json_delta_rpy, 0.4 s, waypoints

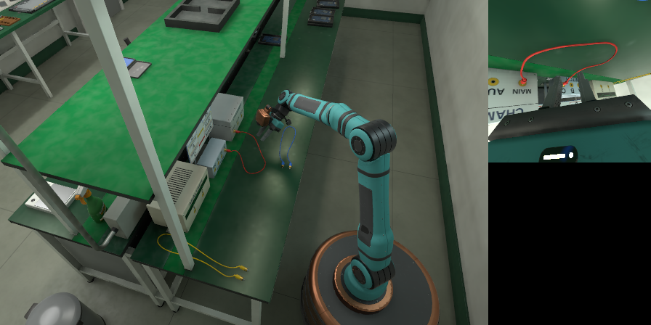R 436 -654 88, 63 26 -73, -39 92 -1, 30. Camera 628 471 1177, -6 -66 -75, -99 12 -3

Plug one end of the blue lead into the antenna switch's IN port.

{"arm": {"position": {"x": -57.6, "y": 57.3, "z": -6.9}, "rotation": {"roll": -0.3, "pitch": 2.1, "yaw": 29.6}}}
